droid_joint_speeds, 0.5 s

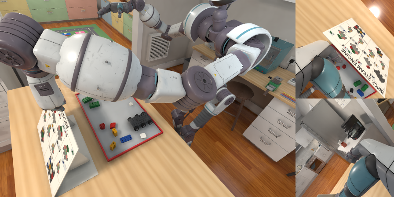R joints 17 60 32 127 -108 51 -91, 629 -412 457, 53 81 -25, 82 -57 -9, 119, tips 21 -14 152, 30 130 154, 6 130 155. L joints 111 30 -59 46 87 -110 116, 910 255 401, 2 -82 -57, 16 -56 81, 83, tips 21 14 152, 22 -125 154, 8 -55 93. Torso joints 487. Base. Camera 766 741 783, -29 -68 -67, -95 30 10

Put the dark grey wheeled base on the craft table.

[0.00, 0.00, 0.00, -0.01, 0.01, 0.00, -0.01, 0.00, 0.000, 0.000, 0.000, 0.000, 0.000, 0.000, 0.000, 0.000, 0.000, 0.02, -0.04, -0.02, -0.03, -0.04, -0.01, 0.07, 0.30, 0.000, 0.000, 0.000, 0.000, 0.000, 0.000, 0.000, 0.000, 0.000, 0.000, 0.000, 0.000, 0.000]
